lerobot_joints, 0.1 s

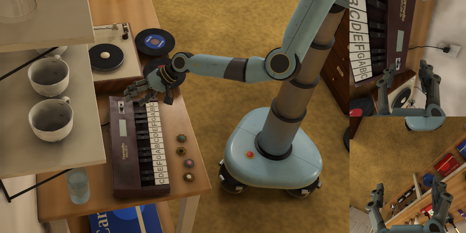R joints 30 0 86 0 -115 0, 517 -241 279, 0 0 -100, 0 100 0, 104. L joints -7 41 78 6 -40 -30, 431 638 153, 53 47 -71, 47 53 70, 57. Torso joints 662. Camera -147 1462 1318, 28 -56 -78, -85 -53 7
{"right_j1.pos": 29.6, "right_j2.pos": 0.0, "right_j3.pos": 85.6, "right_j4.pos": 0.0, "right_j5.pos": -115.0, "right_j6.pos": 0.0, "right_grip.pos": 100, "left_j1.pos": -7.3, "left_j2.pos": 41.2, "left_j3.pos": 78.1, "left_j4.pos": 5.6, "left_j5.pos": -40.3, "left_j6.pos": -29.6, "left_grip.pos": 55, "t1.pos": 662.0}

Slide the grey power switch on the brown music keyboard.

{"right_j1.pos": 29.6, "right_j2.pos": 0.0, "right_j3.pos": 85.5, "right_j4.pos": 0.0, "right_j5.pos": -115.0, "right_j6.pos": 0.0, "right_grip.pos": 100, "left_j1.pos": -5.9, "left_j2.pos": 40.6, "left_j3.pos": 74.6, "left_j4.pos": 8.5, "left_j5.pos": -38.1, "left_j6.pos": -30.0, "left_grip.pos": 55, "t1.pos": 662.0}
